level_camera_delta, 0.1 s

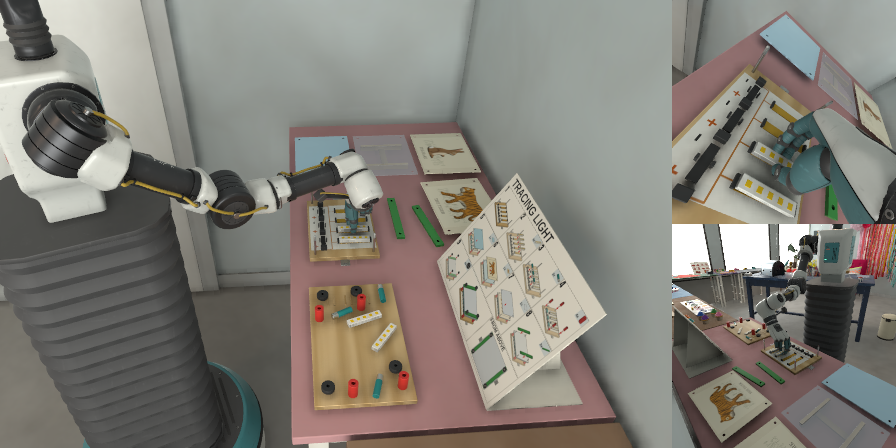R 50 877 1094, 1 100 3, -5 -3 100, 10, tips 14 34 124, 24 58 125, 6 59 125, -10 43 56, -22 42 51. Base. Camera 906, 0 62 78, 100 -1 0

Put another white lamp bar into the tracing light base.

R500500500500500500490t501500500i500499500m500499500r500500500l500500500 B500500500
